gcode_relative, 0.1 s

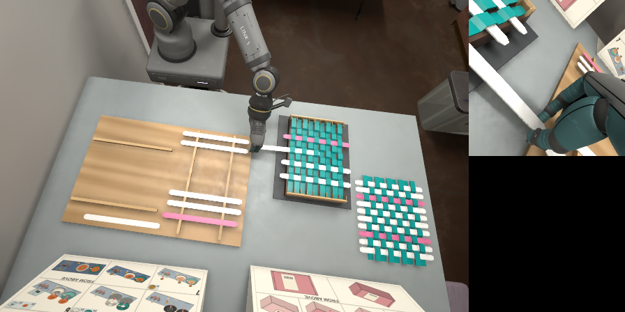R 441 328 25, 0 -1 -100, 100 -5 0, 4, tips 12 28 105, 13 52 106, 6 36 62. Base. Camera 717 257 690, -33 1 -94, -10 99 5

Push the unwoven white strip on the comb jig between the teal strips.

G91 G1 X0.2 Y-0.4 Z3.2 A0.0 B0.0 C0.0 S1.4
